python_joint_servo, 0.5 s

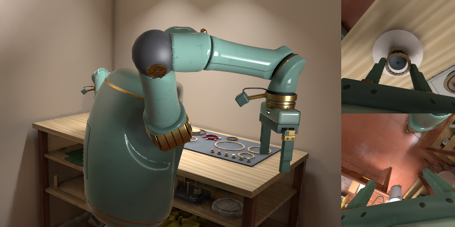R joints 38 136 -15 122 164 -98 42, 324 -422 278, 0 0 -100, 0 100 0, 110. L joints 128 132 -66 46 98 -135 -53, -120 771 83, -1 0 -100, 15 99 0, 56. Torso joints 218. Base. Camera -35 -1240 565, 14 97 -22, 99 -13 5
right.servo_j([0.668, 2.382, -0.263, 2.131, 2.860, -1.710, 0.734])
right.gripper.move(0.110)
left.servo_j([2.238, 2.299, -1.152, 0.811, 1.703, -2.362, -0.933])
left.gripper.move(0.056)
torso.move(0.218)
base.move(0.000, 0.000, 0.000)

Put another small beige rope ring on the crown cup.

right.servo_j([0.669, 2.381, -0.264, 2.130, 2.860, -1.710, 0.733])
left.servo_j([2.287, 2.316, -1.198, 0.812, 1.646, -2.296, -0.982])
left.gripper.move(0.046)
